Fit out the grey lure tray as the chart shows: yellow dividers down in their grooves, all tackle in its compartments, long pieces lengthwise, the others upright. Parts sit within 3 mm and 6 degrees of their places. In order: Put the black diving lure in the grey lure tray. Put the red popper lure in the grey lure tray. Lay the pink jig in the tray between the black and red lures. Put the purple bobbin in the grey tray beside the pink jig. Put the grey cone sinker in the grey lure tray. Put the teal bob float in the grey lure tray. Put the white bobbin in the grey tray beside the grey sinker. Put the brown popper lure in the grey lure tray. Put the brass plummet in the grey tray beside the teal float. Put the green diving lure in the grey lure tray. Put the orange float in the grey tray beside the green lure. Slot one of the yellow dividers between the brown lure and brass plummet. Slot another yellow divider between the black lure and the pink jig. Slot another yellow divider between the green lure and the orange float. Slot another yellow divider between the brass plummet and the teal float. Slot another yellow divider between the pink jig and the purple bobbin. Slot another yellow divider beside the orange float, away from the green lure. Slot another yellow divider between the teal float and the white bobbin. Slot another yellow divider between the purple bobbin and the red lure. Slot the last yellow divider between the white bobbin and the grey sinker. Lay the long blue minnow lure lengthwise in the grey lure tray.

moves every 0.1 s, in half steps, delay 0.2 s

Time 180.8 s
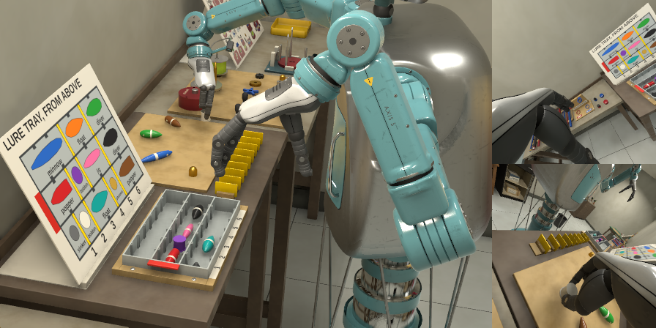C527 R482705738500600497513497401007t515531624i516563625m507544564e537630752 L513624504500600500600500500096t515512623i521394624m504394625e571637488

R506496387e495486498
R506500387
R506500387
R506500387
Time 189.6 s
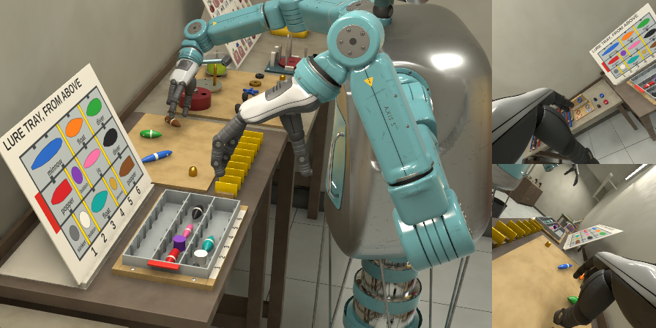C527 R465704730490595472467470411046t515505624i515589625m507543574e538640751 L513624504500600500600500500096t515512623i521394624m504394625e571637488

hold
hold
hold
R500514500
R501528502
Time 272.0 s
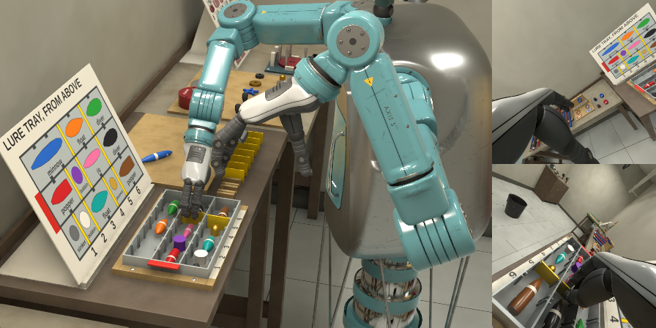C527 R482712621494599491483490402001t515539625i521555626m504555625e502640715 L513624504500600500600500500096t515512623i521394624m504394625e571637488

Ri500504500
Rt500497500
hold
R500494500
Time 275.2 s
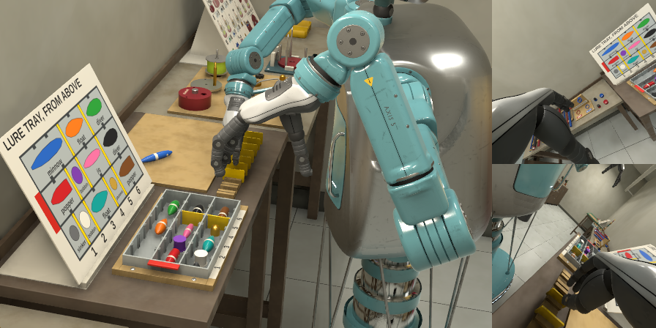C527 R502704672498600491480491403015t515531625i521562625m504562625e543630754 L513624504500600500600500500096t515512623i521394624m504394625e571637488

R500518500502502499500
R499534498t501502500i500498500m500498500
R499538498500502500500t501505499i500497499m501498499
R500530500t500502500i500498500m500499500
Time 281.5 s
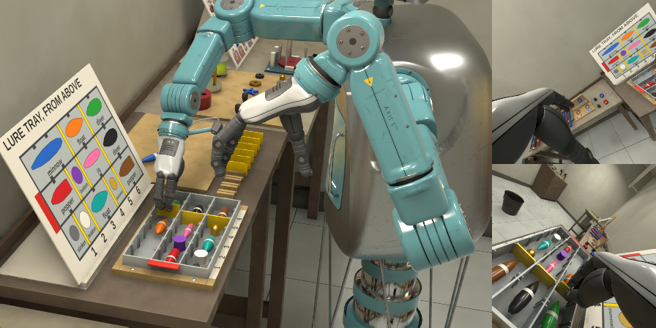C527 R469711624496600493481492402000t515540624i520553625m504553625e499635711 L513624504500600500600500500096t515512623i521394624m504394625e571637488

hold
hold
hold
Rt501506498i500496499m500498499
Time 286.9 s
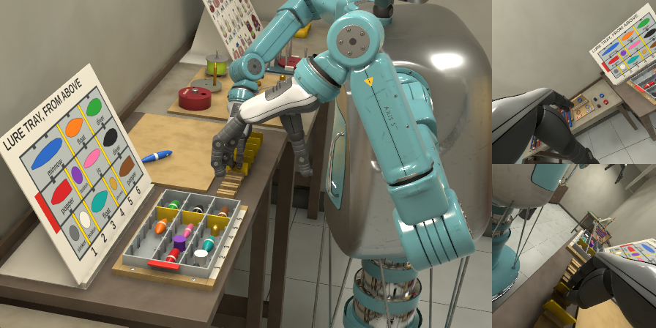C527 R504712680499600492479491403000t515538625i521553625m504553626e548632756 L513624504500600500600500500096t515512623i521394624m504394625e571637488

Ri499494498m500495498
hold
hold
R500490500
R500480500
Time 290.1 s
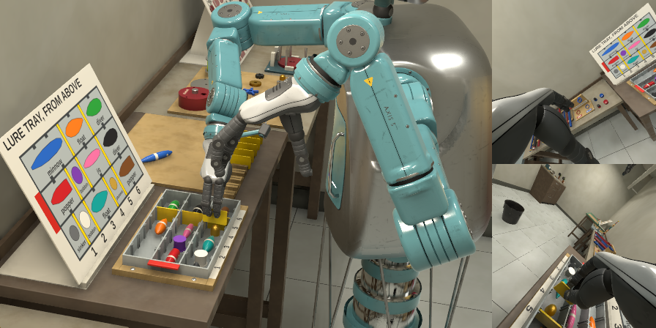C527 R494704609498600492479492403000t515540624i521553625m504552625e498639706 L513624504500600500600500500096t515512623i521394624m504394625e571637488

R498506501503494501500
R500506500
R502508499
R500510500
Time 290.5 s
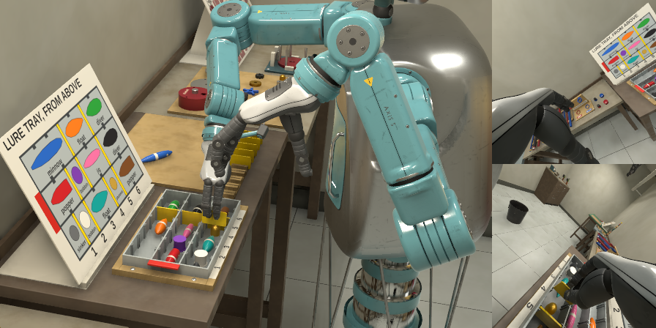C527 R494705609498600493483493402000t515540624i521553625m504552625e498638706 L513624504500600500600500500096t515512623i521394624m504394625e571637488

R500508500
hold
hold
hold
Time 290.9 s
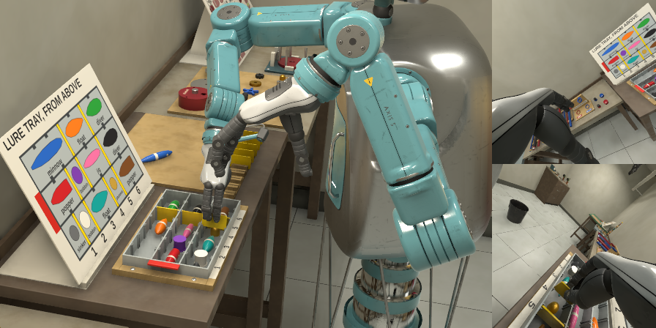C527 R494706609498600493483493402000t515540624i521553625m504552625e498639705 L513624504500600500600500500096t515512623i521394624m504394625e571637488

R500510500
R500520500
R500522500
R500518500
R500512500
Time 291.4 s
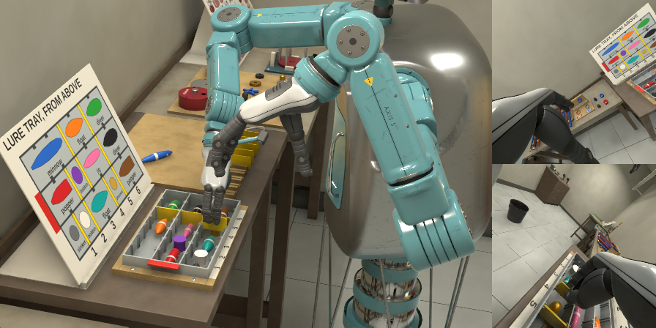C527 R494708609498600493483493402000t515540624i521553625m504552625e498641705 L513624504500600500600500500096t515512623i521394624m504394625e571637488

hold
hold
hold
Rt500505498i500497499m500498499
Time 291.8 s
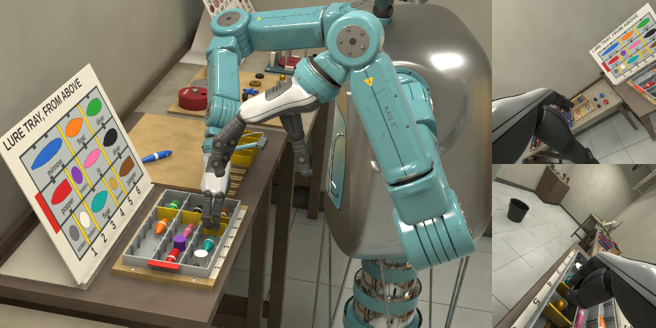C527 R494711609498600493483493402000t515539624i521553625m504552625e498643705 L513624504500600500600500500096t515512623i521394624m504394625e571637488

Rt501500500i500499500m500499500
Rt500499500i500501500m500501500
Rt500499500i500502500m500502500
Rt500498500i500503500m500503500
Rt500497500i500503500m500503500
Rt500496500i500505500m500506500
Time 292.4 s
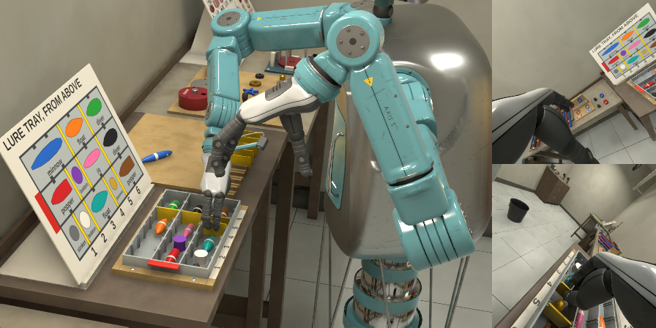C527 R494711609498600493483493402001t515537624i521554625m504554625e498643705 L513624504500600500600500500096t515512623i521394624m504394625e571637488

hold
Ri500503500
hold
R500492500
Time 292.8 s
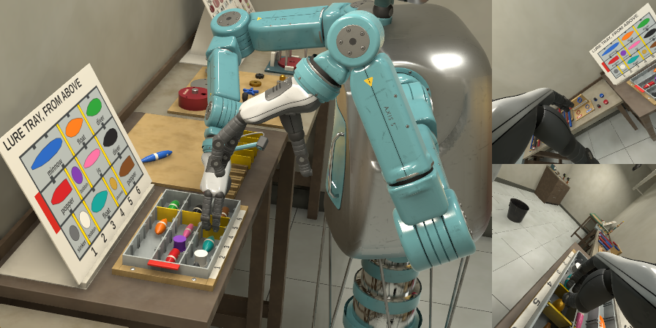C527 R494711609498600493483493402011t515534624i521559625m504560625e498643705 L513624504500600500600500500096t515512623i521394624m504394625e571637488

R501480502
R502480510
R506492521
R507506523
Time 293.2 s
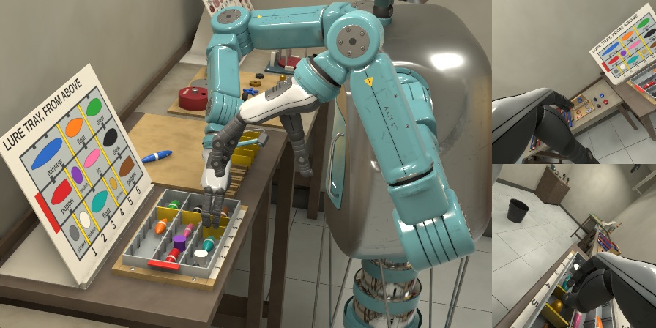C527 R494708609498600493483493402011t515533624i521560625m504560625e498641705 L513624504500600500600500500096t515512623i521394624m504394625e571637488

R505514513
R503512503500498500500
R500506500
Ri500501500
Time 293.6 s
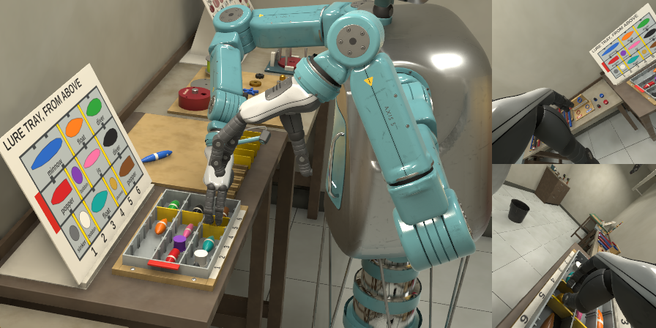C527 R495710612498600493483493402011t515533624i521560625m504560625e499641709 L513624504500600500600500500096t515512623i521394624m504394625e571637488

hold
hold
R500488504t500498500i501503500m500502500
R502476514i501504501
R507476543i500502500e512470540
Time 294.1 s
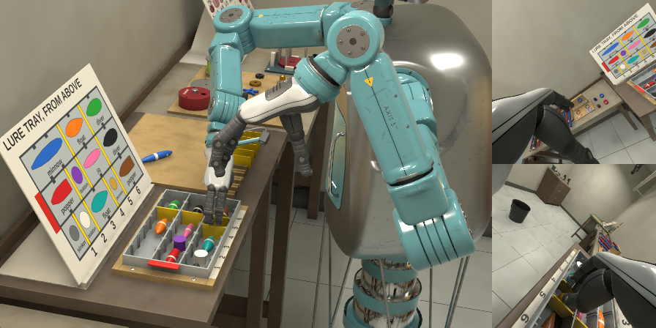C527 R495710613498600493483493402011t515533624i521560625m504560625e499642709 L513624504500600500600500500096t515512623i521394624m504394625e571637488

R511482573500502500500
R513490594i500499500
R515496604499502498500
R515500606
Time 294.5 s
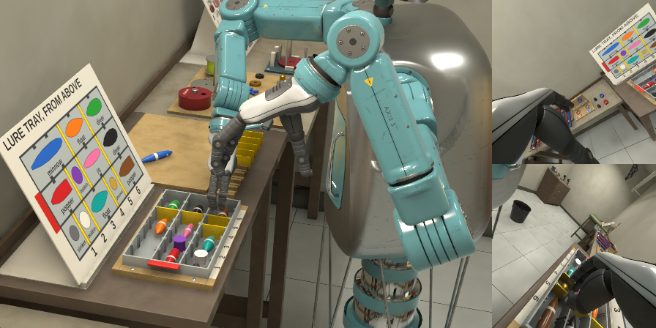C527 R496705621497600493483493402015t515532624i521562625m504562625e502637717 L513624503500600500600500500096t515512623i521394624m504394625e571637488

R514500609
R514500609e577466577
R514500609502502499500e589476574
R514502609e599492567
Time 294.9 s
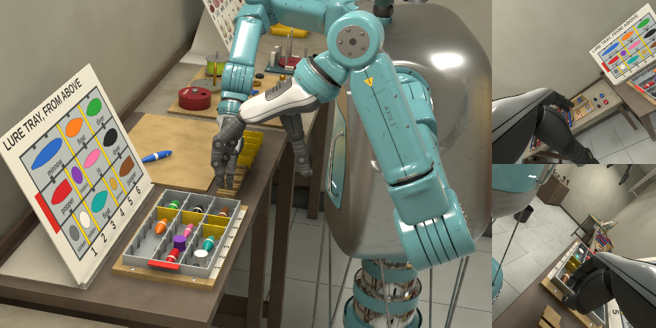C527 R500705644498600492482492402015t515532624i522562625m504562625e516632737 L513624504500600500600500500096t515512623i521394624m504394625e571637488

R516502608499502498500e612506562
R516502608499502498500e616510552
R514502607
R511500591
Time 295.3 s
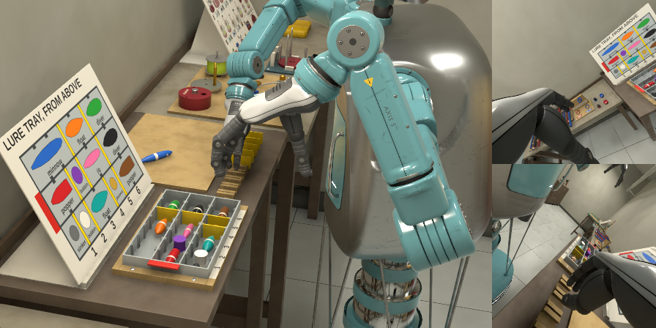C527 R503705669498600491480491402015t515532624i522562625m504562625e538629752 L513624504500600500600500500096t515512623i521394624m504394625e571637488

R508500572
R507502549
R504502531
hold
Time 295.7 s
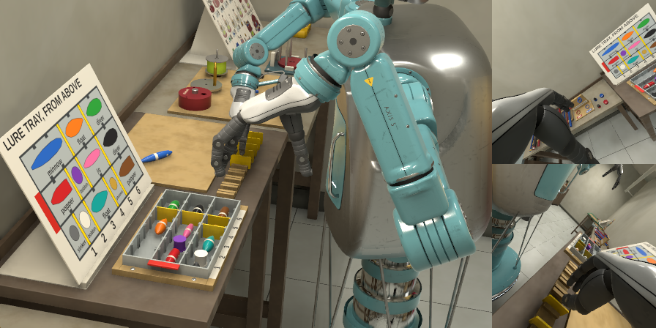C527 R506705687498600491480491402015t515532624i522562625m504562625e557630758 L513624504500600500600500500096t515512623i521394624m504394625e571637488

R500500504
R500500500500502500500
R500500500
hold
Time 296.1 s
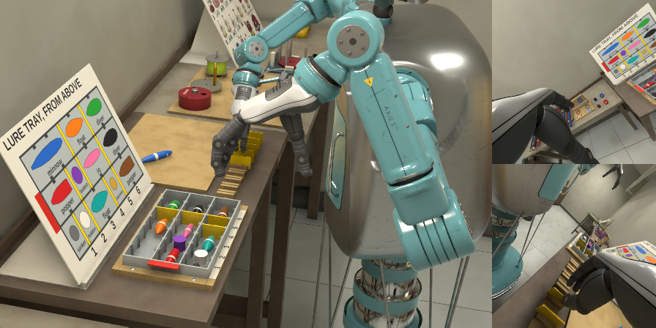C527 R506705690498600492480491402015t515532624i522562625m504562625e560630758 L513624504500600500600500500096t515512623i521394624m504394625e571637488

hold
R497516499500502500500
R497532497501504497500t500502500i500498500m500498500
R498536496m500499500
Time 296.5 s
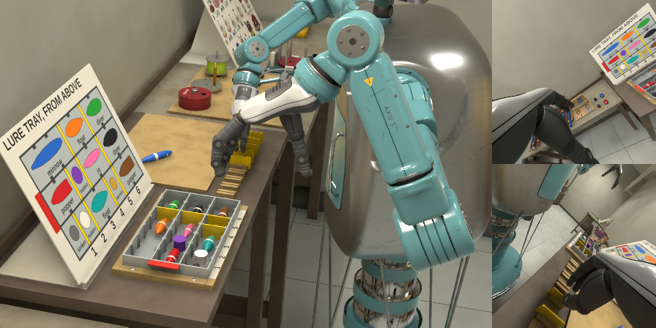C527 R506705690498600491479491403015t515532624i522562625m504562625e561630758 L513624504500600500600500500096t515512623i521394624m504394625e571637488

R499530498500500500500t500506499i499496499m500498500
R500518500t500499500i500499500m501500500
Rt500503499i500497499m500498499
Rt500499501i500501500m500499500
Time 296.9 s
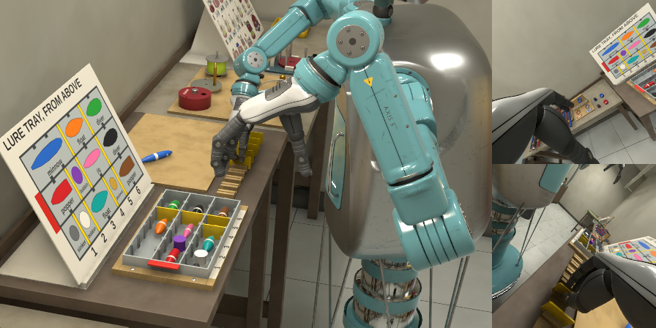C527 R506711689499600492477492403011t515534624i521560625m504561625e557631758 L513624504500600500600500500096t515512623i521394624m504394625e571637488

Rt500501500i500499500
Rt500499501m500499501
Rt500504500i500497500m500496500
Ri500496500m500495500
Rt500504500i500496500m500495500
Rt500504500i500496500m500495500
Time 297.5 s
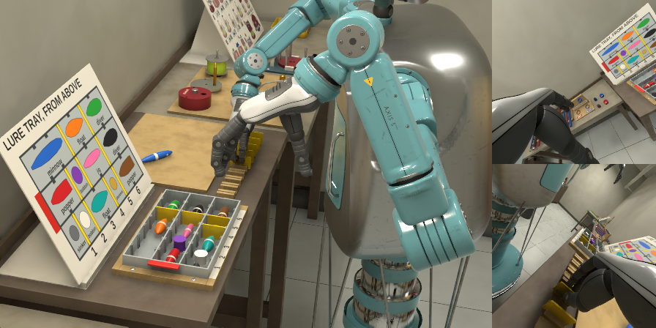C527 R506712689499600492478492403007t515535624i521557625m504558625e556632757 L513624504500600500600500500096t515512623i521394624m504394625e571637488

Ri500496500m500495500
Rt500502499i500499499m500499499
Rt501507497i499497498m500499498
Rt501512495i499495497m500498497
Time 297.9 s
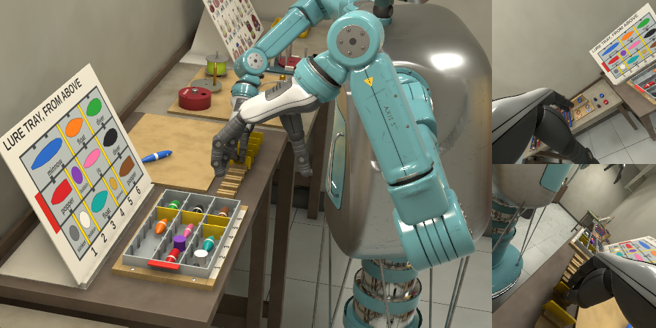C527 R506712689498600492478492403000t515539625i521553626m504553626e556631757 L513624504500600500600500500096t515512623i521394624m504394625e571637488

Rt501511496m500497498
Rt501509497i500494498
Rm500496499
hold
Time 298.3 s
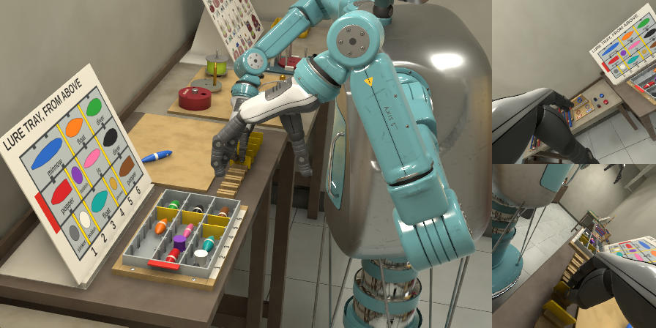C527 R506712689498600492478492403000t515541623i521553625m504554625e556632757 L513624504500600500600500500096t515512623i521394624m504394625e571637488

hold
R500490500
R500480500
R500472500
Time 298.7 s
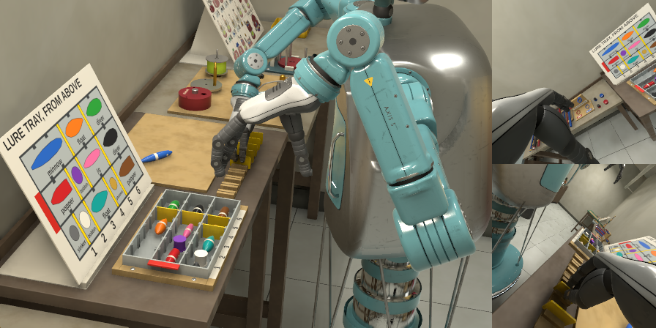C527 R506712689498600492478492403000t515540624i521553625m504553625e556632757 L513624504500600500600500500096t515512623i521394624m504394625e571637488

R498466496
R493456477
R484452455
R477462427
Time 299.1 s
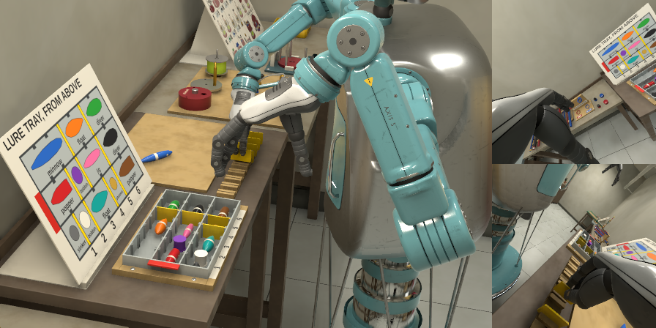C527 R506707689498600492478492403000t515540624i521553625m504553625e559631758 L513624504500600500600500500096t515512623i521394624m504394625e571637488

R471478408e407486478
R470492400
R470498400
R469500398498500501500
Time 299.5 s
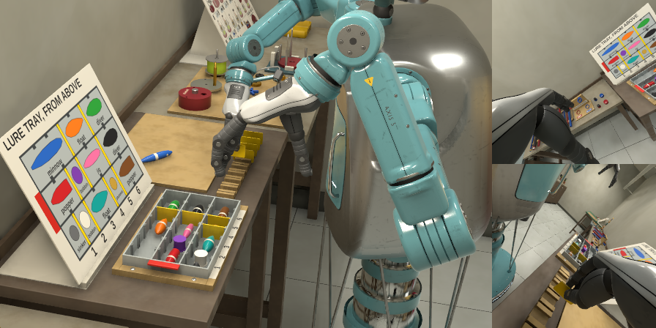C527 R501699675499600492478492403000t515540624i521553625m504553625e547629755 L513624504500600500600500500096t515512623i521394624m504394625e571637488

R467500399
R469500398
R469500398e414502423
R467500399498500501500
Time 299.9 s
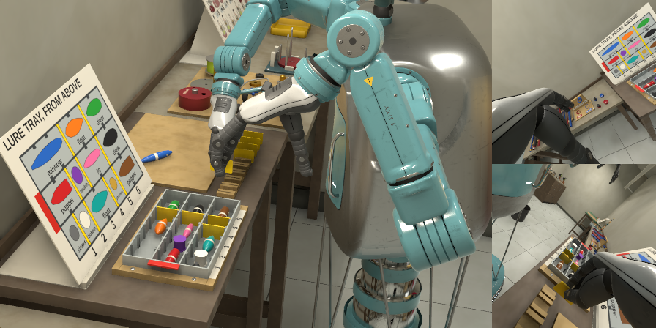C527 R494699653499600492478492403000t515540624i521553625m504553625e524628744 L513624504500600500600500500096t515512623i521394624m504394625e571637488

R467500399
R467500399
R468500401
R468502401e457508405
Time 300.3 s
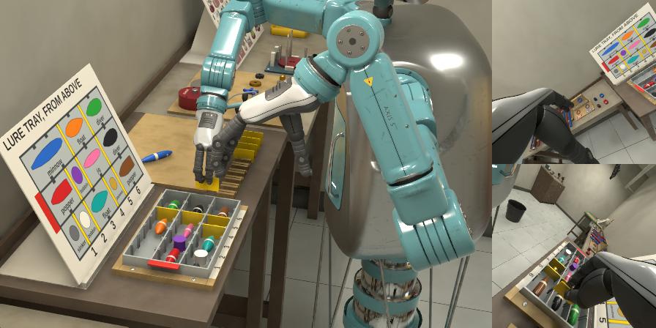C527 R488699632499600492478492403000t515540624i521553625m504553625e507629726 L513624504500600500600500500096t515512623i521394624m504394625e571637488

R468506405
R472512421
R480520441
R487522469
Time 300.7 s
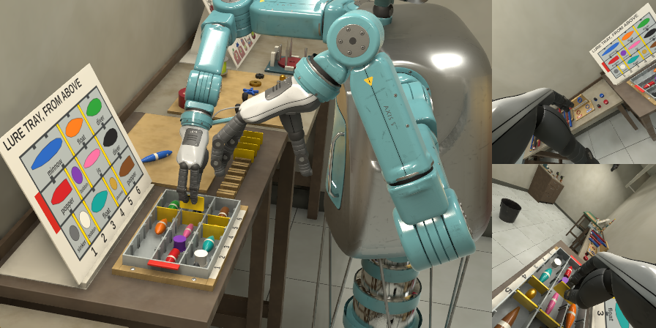C527 R482699613499600492478492403000t515540624i521553625m504553625e497631706 L513624504500600500600500500096t515512623i521394624m504394625e571637488

R494520490
R498512501500498500500
hold
hold
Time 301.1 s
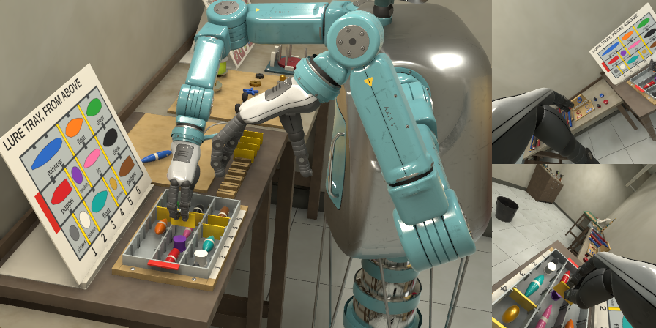C527 R478703602499600492478492403000t515540624i521553625m504553625e495635698 L513624504500600500600500500096t515512623i521394624m504394625e571637488

R500500500
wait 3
R500502500497498503500
R501506497496494506500
hold
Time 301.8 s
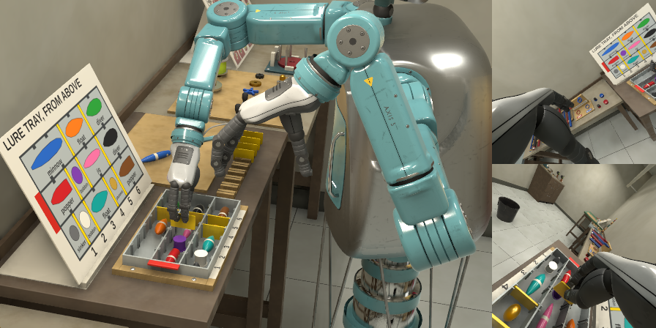C527 R478704603499600492479492403000t515540624i521553625m504553625e495635698 L513624504500600500600500500096t515512623i521394624m504394625e571637488

R500506500t500509497m501496498
R500508500
R500512500
hold
